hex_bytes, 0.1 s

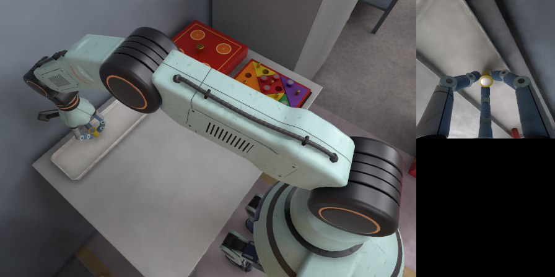R -389 698 407, 0 100 0, 23 0 97, 24, tips 0 -20 147, 18 10 147, -17 9 147. Base. Camera 1514, -1 88 47, 100 1 0

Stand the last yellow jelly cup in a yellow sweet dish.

800800800800800800F288008017F48008008008167F37F6800800800
